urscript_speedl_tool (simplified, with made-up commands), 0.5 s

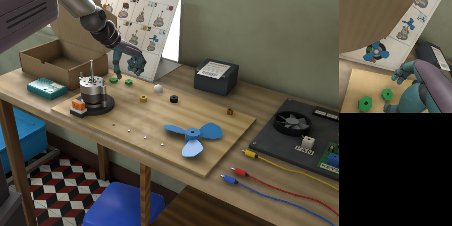R -121 532 1143, 1 100 1, 84 -2 54, 49, tips 15 15 124, 24 79 125, 6 79 125, -10 41 66, -21 39 59. Base. Camera 583, 2 51 86, 100 -3 0

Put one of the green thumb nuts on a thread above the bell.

speedl(in_tool([-0.002, 0.001, 0.003, 0.00, 0.00, 0.00]), a=5)
rq_move(125)
set_thumb([0.000, 0.000, 0.000])
set_index([0.000, 0.000, 0.000])
set_middle([0.000, 0.000, 0.000])
set_ring([0.000, 0.000, 0.000])
set_little([0.000, 0.000, 0.000])
set_base([0.000, 0.000, 0.000])
